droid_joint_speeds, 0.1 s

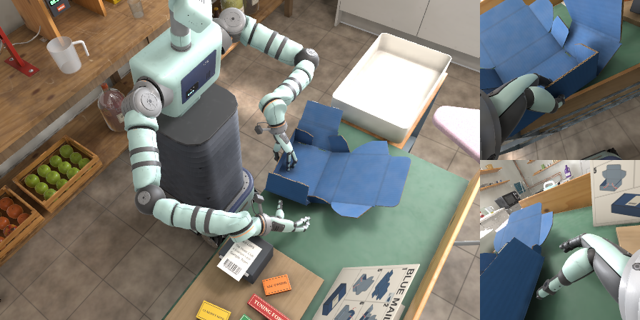R joints 55 56 -35 76 125 -54 45, 634 -197 71, -12 88 -46, 98 4 -18, 81, tips 13 -10 103, 18 88 105, 4 90 105. L joints 78 33 -63 109 82 -101 134, 469 -44 27, -20 -37 -91, -96 -12 26, 27, tips 17 -51 96, 18 -89 104, 5 -91 101. Torso joints 190. Base. Camera 896 -720 1175, -38 43 -82, 80 59 -6

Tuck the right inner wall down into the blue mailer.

[-0.12, 0.11, 0.02, 0.24, -0.05, 0.10, 0.07, 0.00, 0.000, 0.000, 0.000, 0.000, 0.000, 0.000, 0.000, 0.000, 0.000, 0.00, 0.03, -0.03, 0.14, 0.01, -0.06, 0.14, 0.85, 0.000, 0.000, 0.000, 0.000, 0.000, 0.000, 0.000, 0.000, 0.000, 0.001, 0.041, 0.000, -0.01]
